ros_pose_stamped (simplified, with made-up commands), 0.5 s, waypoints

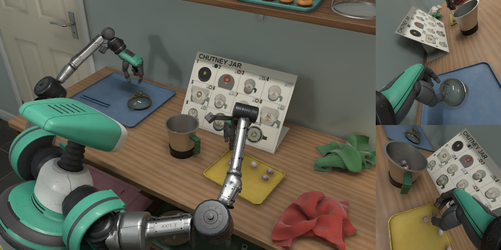R 651 -187 105, 0 0 -100, 60 80 0, 26, tips 15 26 125, 24 68 125, 6 68 125, -10 40 66, -21 39 60. L 629 368 131, -2 0 -100, -59 80 1, 16, tips 15 -25 124, 15 -68 125, 6 -44 74, -10 -40 66, -21 -39 60. Base. Camera -91 -828 878, 53 62 -58, 76 -65 0
right_pose: {position: {x: 0.6514, y: -0.1868, z: 0.1050}, orientation: {x: 0.317, y: 0.949, z: 0.002, w: 0.001}}
right_gripper: {position: 0.0265}
right_thumb: {thumb_x: 0.0148, thumb_y: 0.0261, thumb_z: 0.1246}
right_index: {index_x: 0.0240, index_y: 0.0676, index_z: 0.1253}
right_middle: {middle_x: 0.0060, middle_y: 0.0675, middle_z: 0.1252}
right_ring: {ring_x: -0.0101, ring_y: 0.0404, ring_z: 0.0657}
right_little: {little_x: -0.0213, little_y: 0.0389, little_z: 0.0596}
left_pose: {position: {x: 0.6293, y: 0.3676, z: 0.1307}, orientation: {x: 0.313, y: -0.950, z: -0.004, w: 0.008}}
left_gripper: {position: 0.0158}
left_thumb: {thumb_x: 0.0145, thumb_y: -0.0251, thumb_z: 0.1239}
left_index: {index_x: 0.0150, index_y: -0.0681, index_z: 0.1251}
left_middle: {middle_x: 0.0061, middle_y: -0.0439, middle_z: 0.0741}
left_ring: {ring_x: -0.0098, ring_y: -0.0402, ring_z: 0.0661}
left_little: {little_x: -0.0213, little_y: -0.0392, little_z: 0.0598}
base: {forward: 0.0000, left: 0.0000, turn_left: 0.000}

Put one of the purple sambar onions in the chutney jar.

right_pose: {position: {x: 0.6580, y: -0.2005, z: 0.0549}, orientation: {x: 0.319, y: 0.948, z: 0.000, w: 0.004}}
right_gripper: {position: 0.0268}
right_thumb: {thumb_x: 0.0147, thumb_y: 0.0262, thumb_z: 0.1247}
right_index: {index_x: 0.0240, index_y: 0.0675, index_z: 0.1253}
right_ring: {ring_x: -0.0102, ring_y: 0.0405, ring_z: 0.0664}
right_little: {little_x: -0.0209, little_y: 0.0388, little_z: 0.0596}
left_pose: {position: {x: 0.6295, y: 0.3670, z: 0.1308}, orientation: {x: 0.315, y: -0.949, z: -0.003, w: 0.007}}
left_gripper: {position: 0.0157}
left_thumb: {thumb_x: 0.0146, thumb_y: -0.0252, thumb_z: 0.1239}
left_index: {index_x: 0.0147, index_y: -0.0683, index_z: 0.1251}
left_middle: {middle_x: 0.0060, middle_y: -0.0439, middle_z: 0.0742}
left_ring: {ring_x: -0.0098, ring_y: -0.0402, ring_z: 0.0662}
left_little: {little_x: -0.0210, little_y: -0.0393, little_z: 0.0589}
base: {forward: 0.0001, left: -0.0002, turn_left: 0.001}
